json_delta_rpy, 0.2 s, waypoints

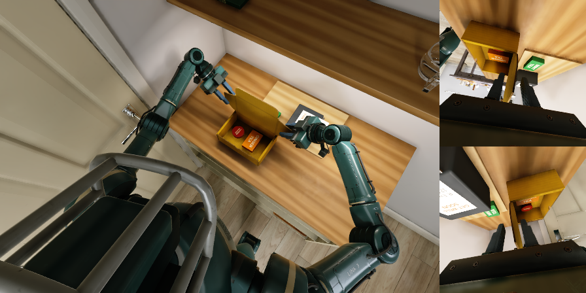R 542 -90 150, 12 71 -70, -98 17 1, 34. L 587 172 156, -12 -70 -70, 98 -18 0, 34. Base. Camera 157 -123 953, 26 27 -93, 45 -88 -13

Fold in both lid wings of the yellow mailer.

{"right": {"position": {"x": 0.0, "y": 0.0, "z": -16.0}, "rotation": {"roll": 0.0, "pitch": -0.3, "yaw": 0.1}}, "left": {"position": {"x": 0.0, "y": 0.0, "z": -14.0}, "rotation": {"roll": 0.1, "pitch": -0.1, "yaw": 0.1}}, "base": {"forward": -0.5, "left": 0.0, "turn_left": 0.0}}
